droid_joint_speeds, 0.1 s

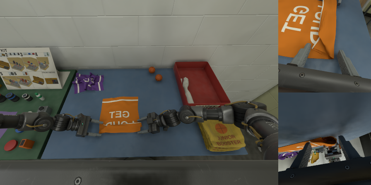R joints 48 33 -101 102 -15 -2 -139, 361 -4 819, -2 83 -56, -100 -3 0, 66. L joints 59 59 -122 101 -2 22 -146, 347 238 817, 2 -83 -56, -100 -3 0, 64. Torso joints 824. Base. Head 0 54. Camera 123 0 1510, 58 0 -81, 0 -100 0

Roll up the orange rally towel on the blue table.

[0.00, -0.01, 0.00, -0.03, 0.00, 0.02, 0.00, 0.40, -0.01, -0.02, 0.00, -0.03, 0.01, 0.01, 0.00, 0.41, 0.000, 0.000, 0.000, 0.00, 0.00, 0.00]
